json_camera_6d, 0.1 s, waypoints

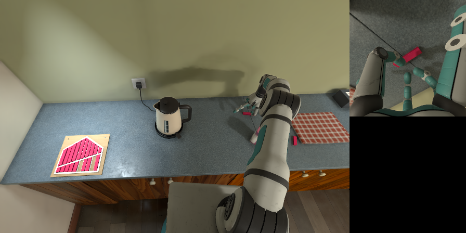R 503 -40 1100, 0 58 81, 12 -80 58, 27, tips 0 -22 133, 113 -36 129, 12 17 133, -13 17 133, -112 -37 129. Base. Camera 905, 0 -59 -81
{"arm": {"position": [0.503, -0.040, 1.100], "rotation": [-0.992, -0.102, 0.070, 0.124, -0.805, 0.580], "gripper": 0.027, "thumb": [0.000, -0.022, 0.133], "index": [0.113, -0.036, 0.129], "middle": [0.012, 0.017, 0.133], "ring": [-0.013, 0.017, 0.133], "little": [-0.112, -0.037, 0.129]}, "base": [0.000, 0.000, 0.000]}

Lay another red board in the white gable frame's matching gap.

{"arm": {"position": [0.503, -0.029, 1.112], "rotation": [-0.992, -0.102, 0.070, 0.124, -0.805, 0.580], "gripper": 0.027, "thumb": [0.000, -0.022, 0.133], "index": [0.113, -0.036, 0.129], "middle": [0.012, 0.017, 0.133], "ring": [-0.013, 0.017, 0.133], "little": [-0.113, -0.037, 0.130]}, "base": [0.000, 0.000, 0.000]}
